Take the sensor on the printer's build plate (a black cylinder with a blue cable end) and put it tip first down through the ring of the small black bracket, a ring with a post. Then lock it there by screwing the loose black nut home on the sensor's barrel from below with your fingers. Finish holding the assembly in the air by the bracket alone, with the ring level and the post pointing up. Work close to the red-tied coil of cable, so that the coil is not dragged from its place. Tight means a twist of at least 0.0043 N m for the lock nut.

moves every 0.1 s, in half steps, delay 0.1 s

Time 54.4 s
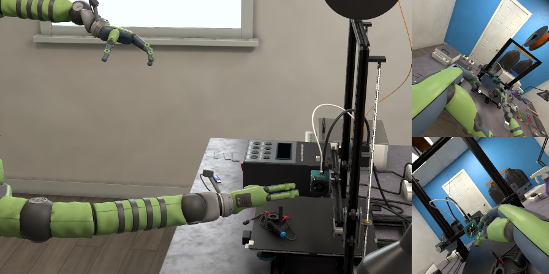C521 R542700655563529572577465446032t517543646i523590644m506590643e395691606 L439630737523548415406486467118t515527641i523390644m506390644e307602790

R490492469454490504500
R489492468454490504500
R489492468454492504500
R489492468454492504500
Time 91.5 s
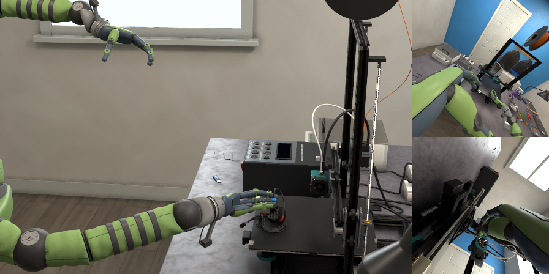C521 R540708647600504496504506600010t520566640i522592644m505590645e392710601 L439629737523548415406486467118t515527641i523390644m506390644e307602790

hold
hold
R497498500
R497500500
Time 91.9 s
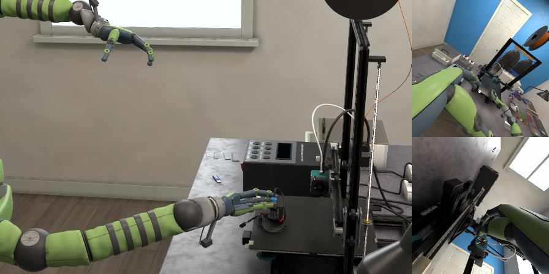C521 R540708647600504496504506600010t520566640i522592644m505590645e392710601 L439629737523548415406486467118t515527641i523390644m506390644e307602790

hold
hold
hold
hold
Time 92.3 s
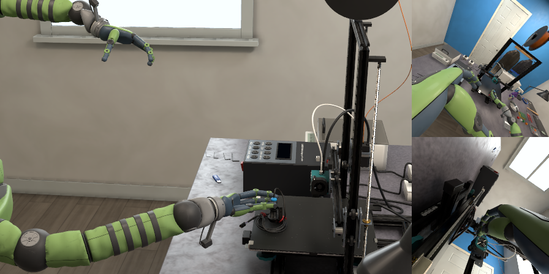C521 R540708647600504496504506600010t520566640i522592644m505590645e392710601 L439629737523548415406486467118t515527641i523390644m506390644e307602790

hold
R497496500
R497494500
R497490500
R497490500
hold
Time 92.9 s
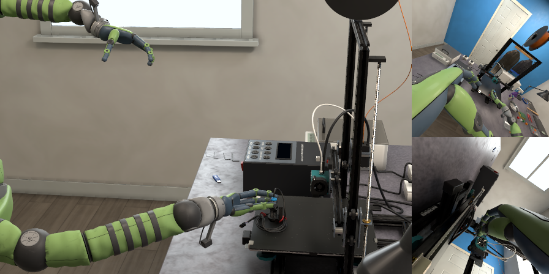C521 R540708647600504496504506600010t520566640i522592644m505590645e392710601 L439629737523548415406486467118t515527641i523390644m506390644e307602790

hold
hold
hold
Lt514489504i501491497m500496500
Lt554456500i501481493m500482499
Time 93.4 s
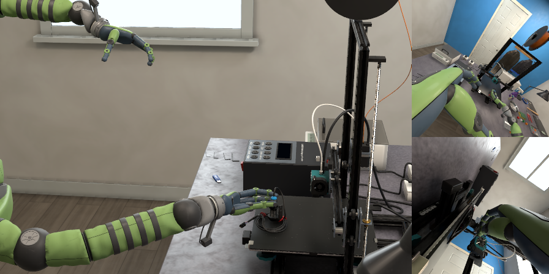C521 R540707647600504496504506600010t520566640i522592644m505590645e392710601 L439629737523548415406486467118t519525642i523387643m506389644e307602790

Lt572417480i503461480m499460493
Lt549391454i503461474m498451482
Lt497398446m498462478
Lt472436464i501488489m499481485
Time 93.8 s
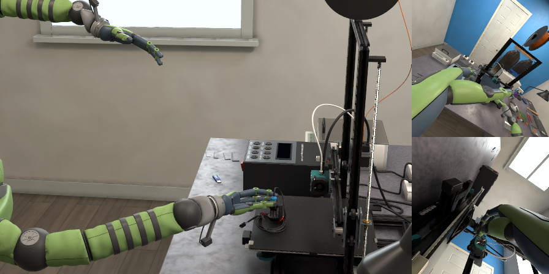C521 R540707647600504496504506600010t520566640i522592644m505590645e392710601 L439629737523548415407486467066t596424610i527346620m505340631e307602790

Li500495495m500492493
Lt487492497m500496497
Lt496497499i499508508
Li499512512m500500499
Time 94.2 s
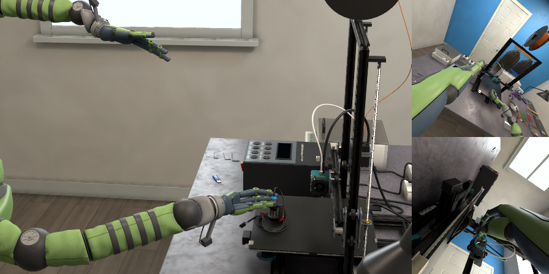C521 R540707647600504496504506600010t520566640i522592644m505590645e392710601 L439629737523548415407486467031t565379585i527340615m504326619e307602790

Li499513511
Li501513511
Li504514510
Li509515509
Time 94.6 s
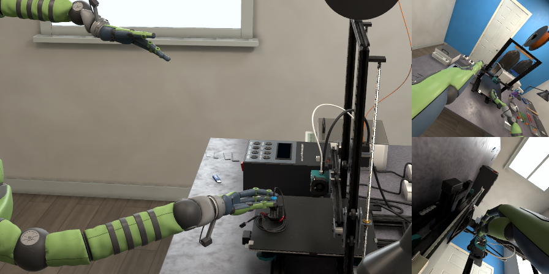C521 R540707647600504496504506600010t520566640i522592644m505590645e392710601 L439629737523548415406486467022t565379585i527356629m504326619e307602790

Li508516508
Li503516507
Li497515506
Li496515505
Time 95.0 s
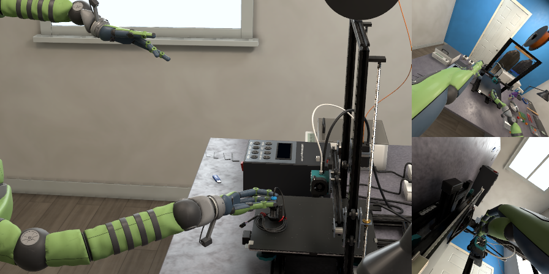C521 R540707647600504496504506600010t520566640i522592644m505590645e392710601 L439629737523548415406486467012t565379585i534377640m504326619e307602790

Li497516504
Li497516503
Li497516502
Li497516501
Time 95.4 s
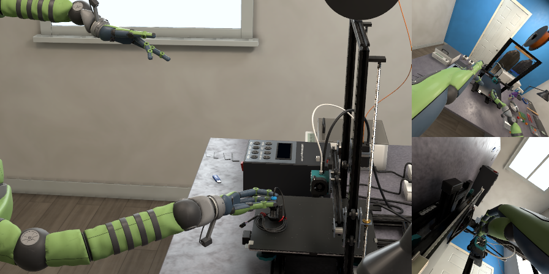C521 R540707647600504496504506600010t520566640i522592644m505590645e392710601 L439629737523548415406486467001t565379585i530398645m504326619e307602790

Li498516501
Li498516500
Li498516499
L496496498i498515498
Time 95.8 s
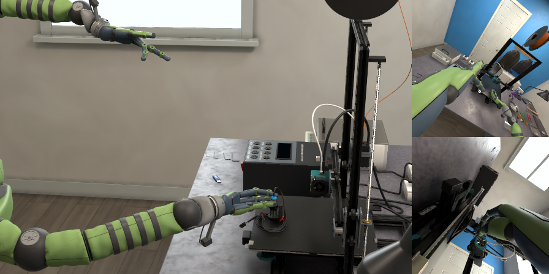C521 R540707647600504496504506600010t520566640i522592644m505590645e392710601 L439629737523548415406486467000t565379585i526423646m504326619e307602790

Li498515497
Li497515496
Li497514495
Li498514494
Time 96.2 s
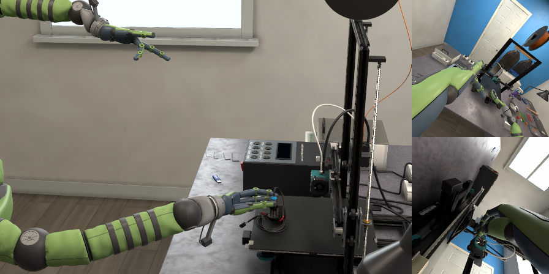C521 R540707647600504496504506600010t520566640i522592644m505590645e392710601 L439629737523548415406486467000t565379584i523440642m504326619e307602790

Li498514494
Li498513493
R497490500501500502500 L500502497502502499500i498513492
R499480498504500502500 L506510495503504495500i498512492
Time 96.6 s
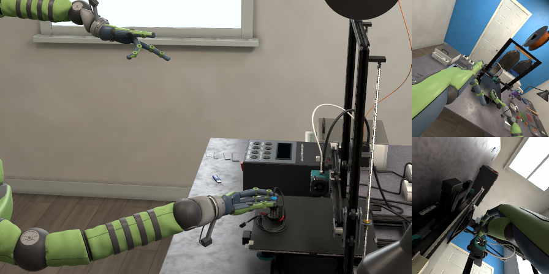C521 R540707647600504496504506600010t520566640i522592644m505590645e392709601 L439629737523548415406486467000t565379584i520461632m504326619e307602790

R499476496509502508500 L520524489507508489500i498511491
R499480496516502513500 L537538482512514483500i498511491
R499488493522504518500 L552552475516520476500i497510490
R501492492529504520500 L561562470520524473500i499509490
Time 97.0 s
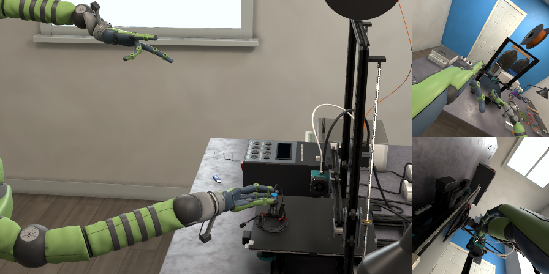C521 R540704646599511495505498600010t520566640i522592644m505590645e392706601 L444635734521551416404496474000t565379584i517476619m504326619e313602791

R502494490532506523500 L565570469521526469500i499506492
R502496490536506525500 L568572467523526468500i500503493
R502496490537506526500 L570574465522528467500i500502495
R501496489537506526500 L573574466523526465500i500501495
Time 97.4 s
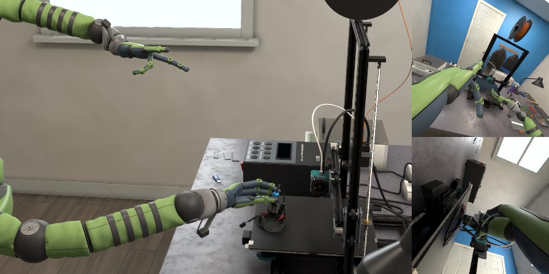C521 R541705645597525495510480598010t520566640i522592644m505590645e393703601 L455647729517558420402515490000t565379584i516482609m504326619e328601786

R501496492537504526500 L573574466523526465500i500501495
R501498492536504528500 L573574469523526465500i500500495
R498498494537506526500 L571576467522528467500i500500495
R498498494536506528500 L571576467522528467500i500500496e617524437
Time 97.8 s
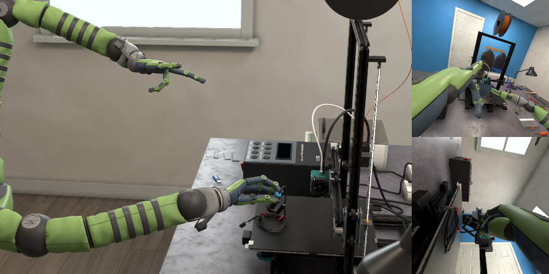C521 R541706644592539499516464592010t520566640i522592644m505590645e394699603 L466659725516564425405531506000t565379584i516482603m504326619e346601776

R498498494537506526500 L572576464522528467500i500500496
R498498494537506526500 L570576463523528465500i500499496
R496500495537506526500 L570576465523528465500i500499496
R496500498537506526500 L570576465522528467500i500499496
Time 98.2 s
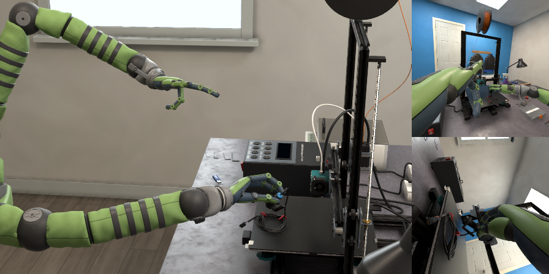C521 R540707643584553507527447581010t519566640i522592644m505590645e394697605 L480674719518571432417548528000t565379584i516482597m504326619e365607767

R496500498536506528500 L570576465522528467500i500499495
R494500499536506528500 L569576464522528467500i500499495
R493500498536506528500 L569576464522528467500i501499495
R492498499537506526500 L569576464523528468500i501499496
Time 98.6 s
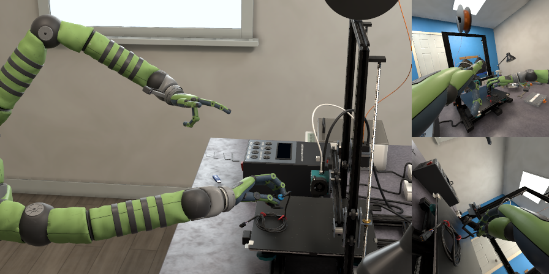C521 R540708643575564516539437567010t519566640i522592644m505590645e395695607 L492687713521576438433557548000t565379584i517480590m504326619e381617761

R491498502537504526500 L569576464523526468500i500499496
R490500500537504526500 L570578463522526467500i500498496
R490500503537506526500 L571582454520524468500i500498496e582598458
R488500502536506528500 L571584441517520473500i500498496
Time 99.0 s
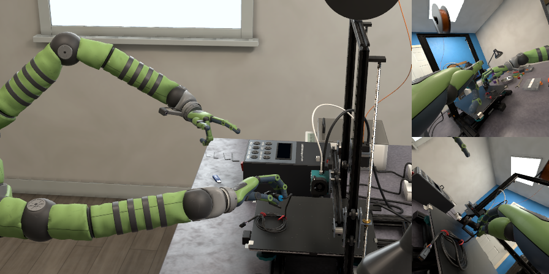C521 R538709644567569527549431554010t519566640i522592644m505590645e396693609 L503698708525579444450560562000t565379584i517478585m504326619e395631755

R490500503536506528500 L564584426512516483500i500498496
R490500503533504524500 L554576421507508489500i500498496
R490500503529504520500 L544564427i501498496
R491500502523504515500 L530546442i501498497
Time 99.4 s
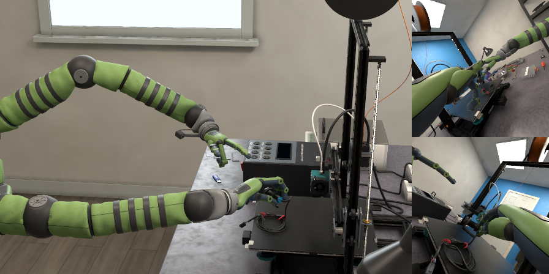C521 R537709645557572539561430538010t519566640i522592644m505590645e396692612 L514712697528580447462560570000t565379584i517476580m504326619e405647748

R491498502515502511500 L518528462
L509514480
hold
R494498499
